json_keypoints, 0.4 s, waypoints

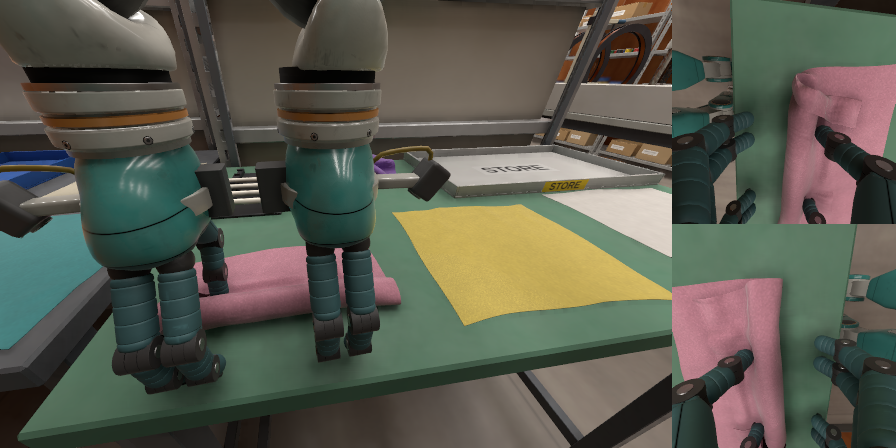R 349 -32 23, -1 0 -100, -100 -4 1, 60, tips 0 -39 146, 12 38 147, -12 38 147. L 345 76 23, -1 0 -100, 100 5 -1, 60, tips 0 40 145, 12 -37 147, -12 -37 146. Base. Head -9 31. Camera 197 -13 201, 84 -13 -52, -15 -99 0
{"right": {"points": [350.2, -31.6, 142.9, 389.1, -30.0, 22.6, 309.4, -33.4, 23.2], "thumb": [0.0, -39.2, 145.7], "index": [11.5, 37.8, 146.8], "middle": [-11.5, 37.6, 146.7]}, "left": {"points": [346.2, 75.1, 143.3, 384.7, 77.7, 22.9, 305.0, 73.6, 23.8], "thumb": [0.0, 39.6, 145.4], "index": [11.5, -37.4, 146.6], "middle": [-11.5, -37.4, 146.4]}, "base": [0.0, 0.0, 0.000], "head": [-0.149, 0.549]}

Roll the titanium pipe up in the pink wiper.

{"right": {"points": [343.3, -31.8, 142.8, 381.9, -30.0, 22.4, 302.4, -33.4, 23.2], "thumb": [0.0, -39.1, 145.7], "index": [11.5, 38.4, 146.8], "middle": [-11.5, 37.8, 146.7]}, "left": {"points": [339.9, 75.3, 143.3, 378.4, 77.8, 22.8, 298.3, 73.8, 23.8], "thumb": [0.0, 39.5, 145.0], "index": [11.5, -37.7, 146.7], "middle": [-11.5, -37.7, 146.4]}, "base": [-0.1, -0.1, 0.000]}
